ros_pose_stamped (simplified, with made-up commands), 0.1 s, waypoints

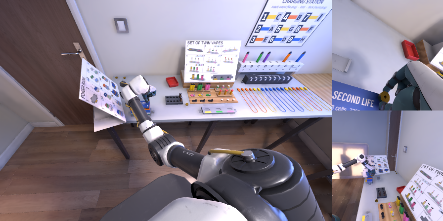R 615 -255 103, 0 -1 -100, 71 -70 0, 7, tips 13 31 124, 17 60 125, 6 45 70, -9 41 62, -22 41 56. Base. Head -32 47. Camera 77 -45 646, 55 -36 -75, -53 -85 2
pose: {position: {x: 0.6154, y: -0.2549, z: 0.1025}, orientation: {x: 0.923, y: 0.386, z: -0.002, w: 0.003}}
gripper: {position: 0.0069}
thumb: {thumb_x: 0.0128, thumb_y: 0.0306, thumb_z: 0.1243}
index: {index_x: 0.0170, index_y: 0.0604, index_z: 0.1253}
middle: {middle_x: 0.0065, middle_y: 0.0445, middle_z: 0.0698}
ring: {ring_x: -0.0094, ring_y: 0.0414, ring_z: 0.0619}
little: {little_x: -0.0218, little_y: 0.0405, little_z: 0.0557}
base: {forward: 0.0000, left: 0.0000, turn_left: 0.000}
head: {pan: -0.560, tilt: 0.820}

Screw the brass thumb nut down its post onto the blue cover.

pose: {position: {x: 0.6160, y: -0.2546, z: 0.1033}, orientation: {x: 0.923, y: 0.385, z: -0.001, w: 0.005}}
gripper: {position: 0.0000}
thumb: {thumb_x: 0.0169, thumb_y: 0.0306, thumb_z: 0.1243}
index: {index_x: 0.0160, index_y: 0.0614, index_z: 0.1252}
middle: {middle_x: 0.0065, middle_y: 0.0445, middle_z: 0.0689}
ring: {ring_x: -0.0094, ring_y: 0.0414, ring_z: 0.0620}
little: {little_x: -0.0215, little_y: 0.0406, little_z: 0.0549}
base: {forward: 0.0000, left: 0.0008, turn_left: -0.001}
head: {pan: -0.544, tilt: 0.826}
